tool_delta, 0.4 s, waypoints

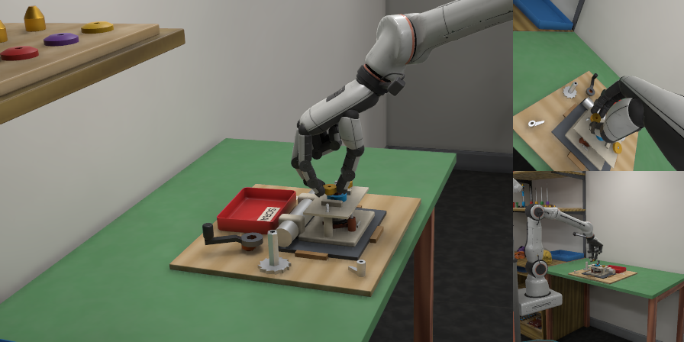R 103 526 1360, 0 100 0, -99 0 14, 18, tips 21 47 176, 34 86 178, 9 87 178, -15 61 80, -31 59 72. Base. Camera 659, -2 34 94, 100 6 0

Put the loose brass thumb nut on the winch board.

R431455479500500522485t501510497i499494498m499496498r500500500l501499500 B500500500
